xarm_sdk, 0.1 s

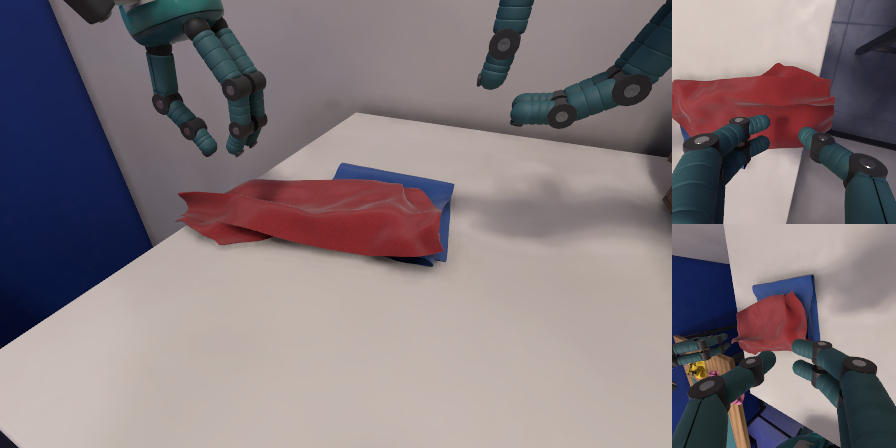R 459 29 141, 1 57 -82, 0 -82 -57, 15, tips 0 -17 145, 12 16 147, -12 16 146. L 416 274 78, 1 -25 -97, -7 97 -25, 27, tips 0 23 146, 12 -22 147, -12 -22 146. Base. Head 26 35. Camera 187 38 193, 73 36 -58, 44 -90 0
right.set_servo_cartesian([458.7, 29.1, 141.1, -144.9, -0.6, -0.3])
right.set_gripper_position(102)
right.move_thumb(0.0, -16.5, 145.3)
right.move_index(11.5, 15.7, 146.5)
right.move_middle(-11.5, 15.8, 146.5)
left.set_servo_cartesian([416.2, 273.6, 78.2, -165.7, -0.4, -175.8])
left.set_gripper_position(184)
left.move_thumb(0.0, 22.8, 145.7)
left.move_index(11.5, -21.6, 146.7)
left.move_middle(-11.5, -21.5, 146.5)
base.move(0.0, 0.0, 0.0)
head.move(25.8, 35.4)

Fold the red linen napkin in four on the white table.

right.set_servo_cartesian([458.6, 29.1, 141.0, -144.9, -0.6, -0.3])
right.move_thumb(0.0, -16.8, 145.4)
right.move_index(11.5, 15.0, 146.6)
right.move_middle(-11.5, 16.0, 146.5)
left.set_servo_cartesian([418.8, 270.8, 72.1, -167.8, -0.6, -174.3])
left.set_gripper_position(268)
left.move_thumb(0.0, 29.1, 145.6)
left.move_index(11.5, -28.0, 146.7)
left.move_middle(-11.5, -28.0, 146.4)
base.move(-0.1, 0.0, 0.0)
